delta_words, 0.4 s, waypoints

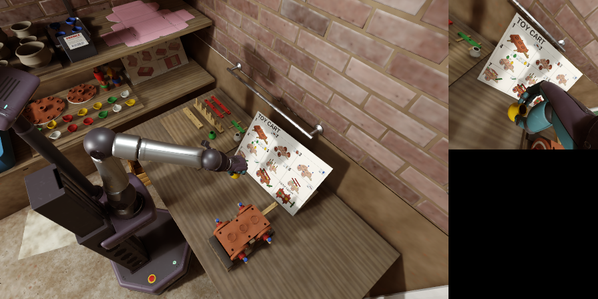R 44 889 524, 3 100 0, 85 -3 52, 21, tips 15 28 124, 23 64 125, 6 65 125, -10 43 56, -22 42 51. Base. Camera 1865, 0 81 59, 100 1 0

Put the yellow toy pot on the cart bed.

R right 53 up 39 near 145 ccw 3 tipright 1 close 15t501508498i500498500m500496498r500500500l500500500
